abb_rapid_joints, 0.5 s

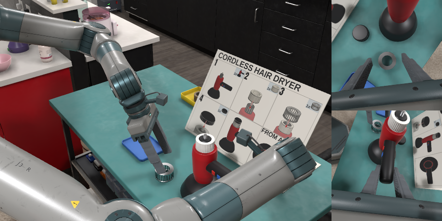R joints 61 41 -56 66 -77 83 -96, 701 -266 125, -4 64 -77, 93 30 20, 34. L joints 68 18 -89 107 -131 80 62, 581 -45 67, 32 -18 -93, -48 -87 0, 81. Torso joints 759. Base. Camera 344 -876 770, 24 81 -53, 95 -30 -3
T_ROB_R: MoveAbsJ [60.8,41.2,-55.8,65.9,-77.0,83.4,-95.9], vmax, fine, tool0;
T_ROB_R: g_MoveTo 33.8;
T_ROB_L: MoveAbsJ [68.0,17.8,-89.1,107.3,-131.0,80.0,61.8], vmax, fine, tool0;
T_ROB_L: g_MoveTo 81.4;
Set_torso [758.5];
Set_base [0.0,0.0,0.0];

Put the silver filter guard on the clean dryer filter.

T_ROB_R: MoveAbsJ [60.7,41.2,-55.8,66.0,-77.0,83.3,-95.9], vmax, fine, tool0;
T_ROB_R: g_MoveTo 23.8;
T_ROB_L: MoveAbsJ [64.6,17.8,-90.6,104.5,-134.7,76.6,61.0], vmax, fine, tool0;
T_ROB_L: g_MoveTo 73.4;
Set_base [-0.1,-0.1,0.0];
